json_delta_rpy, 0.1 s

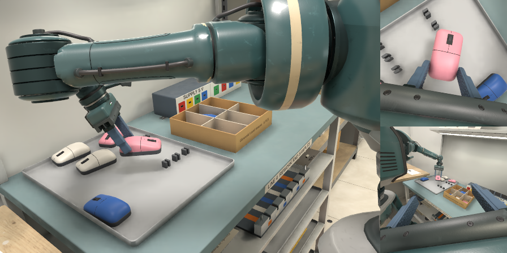R 327 -240 323, 4 100 -7, 93 -1 38, 110. L 315 513 94, 2 -43 -90, -100 -4 -1, 57. Base. Camera -413 337 455, 91 2 -41, -1 -100 -7

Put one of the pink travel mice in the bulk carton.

{"left": {"position": {"x": 8.4, "y": -12.6, "z": 10.7}, "rotation": {"roll": 1.2, "pitch": 0.0, "yaw": 5.7}, "grip": 0.47}}
